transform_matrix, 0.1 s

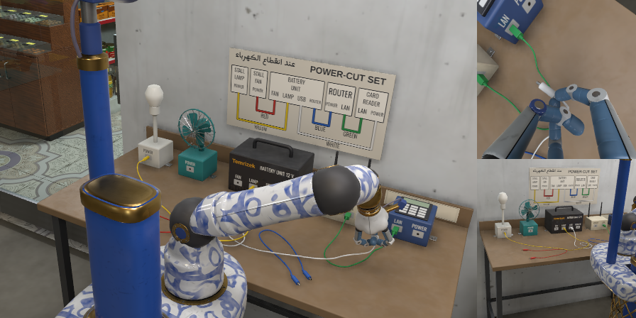R 505 -305 84, 41 -13 -90, -89 -28 -36, 14, tips 0 28 100, 9 1 135, -8 1 135. Base. Camera -720 -562 894, 78 46 -43, 52 -85 4
matrix: 0.206 -0.891 0.405 0.505 -0.950 -0.281 -0.135 -0.305 0.234 -0.357 -0.904 0.084; gripper: 0.014; thumb: 0.000 0.028 0.100; index: 0.009 0.001 0.135; middle: -0.008 0.001 0.135
base: 0.000 0.000 0.000

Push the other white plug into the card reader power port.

matrix: 0.127 -0.912 0.391 0.549 -0.957 -0.215 -0.192 -0.349 0.259 -0.350 -0.900 0.082; gripper: 0.000; thumb: 0.000 0.028 0.099; index: -0.001 0.000 0.129; middle: 0.002 0.000 0.128
